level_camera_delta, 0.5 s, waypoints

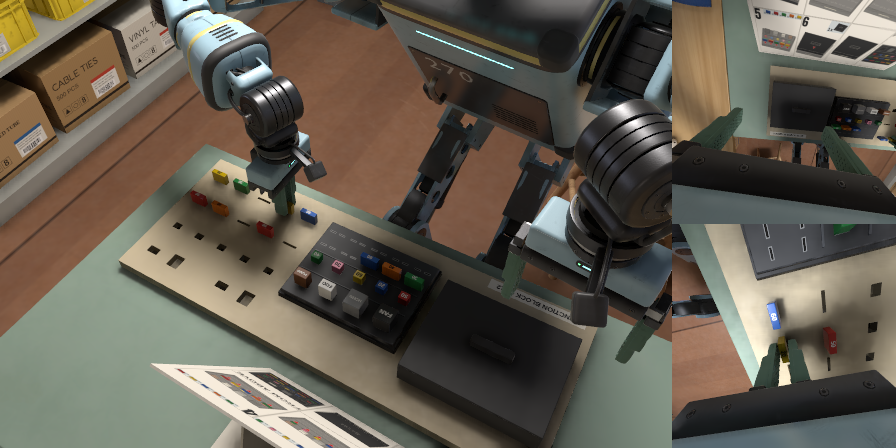R -111 783 709, 0 100 0, -51 0 -86, 14. L 210 533 327, 0 100 0, -79 0 62, 110. Camera 819, -2 76 64, 100 3 0

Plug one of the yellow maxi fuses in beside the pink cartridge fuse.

R500494500500500500486 L500500500
